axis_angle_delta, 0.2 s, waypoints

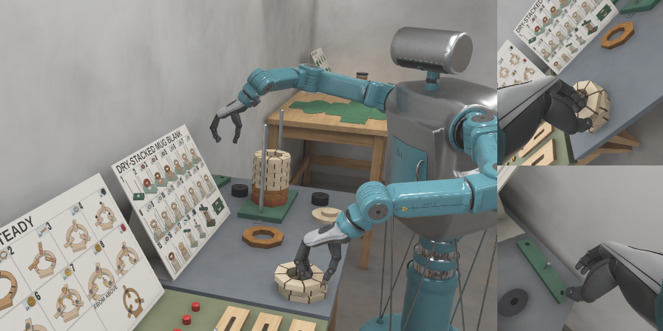R 656 -300 172, 0 0 -100, 91 -42 0, 41, tips 15 19 125, 21 75 125, 4 75 125. L 595 396 49, 0 0 -100, -86 52 0, 24, tips 15 -27 124, 21 -65 125, 4 -66 125. Base. Camera 1036 1387 652, -25 -92 -31, -97 25 4

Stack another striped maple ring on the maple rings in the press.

right position: 0.0 0.0 0.0; gripper: 4.1; thumb: 0.0 0.0 0.0; index: 0.0 0.0 0.0; middle: 0.0 0.0 0.0
left position: 0.0 0.0 -0.5; gripper: 0.6; thumb: 0.0 -0.2 0.1; index: 0.0 0.5 0.0; middle: 0.0 0.5 0.0
base: 0.0 0.0 0.0
